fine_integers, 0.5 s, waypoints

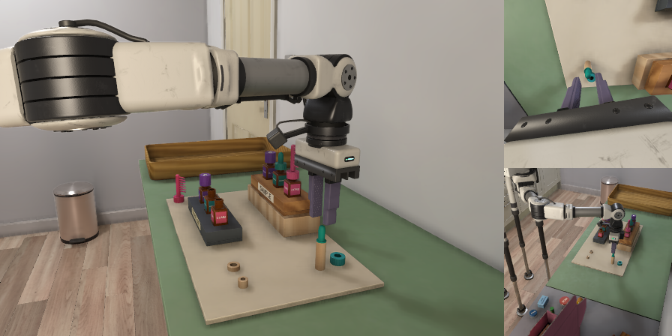R 848 33 112, 0 0 -100, -42 91 0, 27. Base. Camera 705 -551 355, 4 96 -27, 100 -4 0
84804,3315,11201,6734,-30673,12,2718,0,0,0

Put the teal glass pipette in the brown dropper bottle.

84771,3423,7768,6714,-30690,24,2718,5,2,0
